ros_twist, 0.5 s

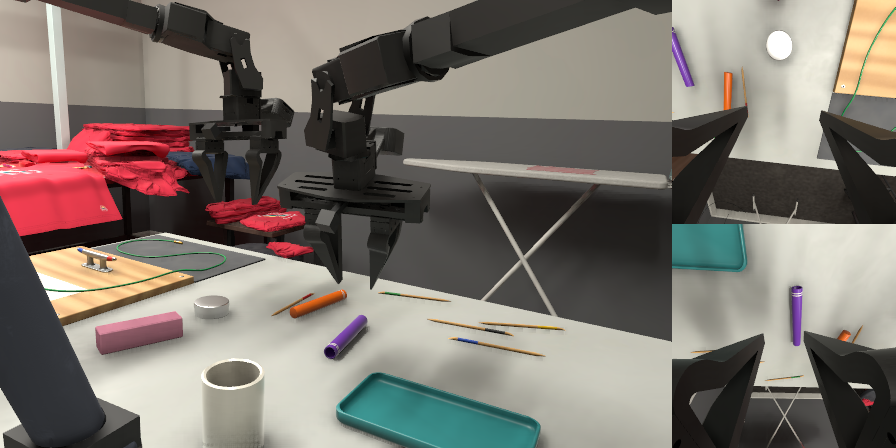R 330 0 96, 27 2 -96, -7 100 0, 36. L 418 232 148, -5 -7 -100, 6 100 -7, 66. Camera -141 -219 256, 87 45 -20, 47 -88 3

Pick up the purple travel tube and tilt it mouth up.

right_twist: {linear: {x: 0.001, y: 0.040, z: -0.091}, angular: {x: -0.02, y: -0.13, z: 0.05}}
right_gripper: {position: 0.036}
left_twist: {linear: {x: 0.000, y: 0.000, z: 0.000}, angular: {x: 0.00, y: 0.00, z: 0.00}}
left_gripper: {position: 0.066}
